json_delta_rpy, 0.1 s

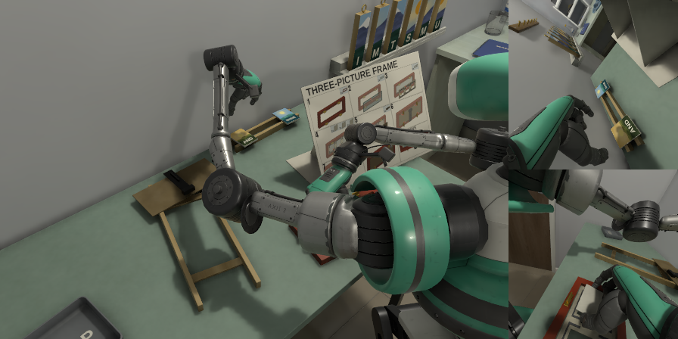R 279 218 37, -42 -2 -91, -31 94 13, 32, tips 15 14 124, 15 78 125, 6 45 62, -10 43 56, -22 41 51. L 667 356 130, 25 18 -95, -56 83 0, 43, tips 15 -7 125, 15 -86 126, 7 -44 74, -10 -40 66, -22 -39 60. Base. Camera -318 491 743, 75 -13 -64, -17 -99 0

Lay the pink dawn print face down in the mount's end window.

{"right": {"position": {"x": 1.3, "y": -0.3, "z": -1.0}, "grip": 0.17}}
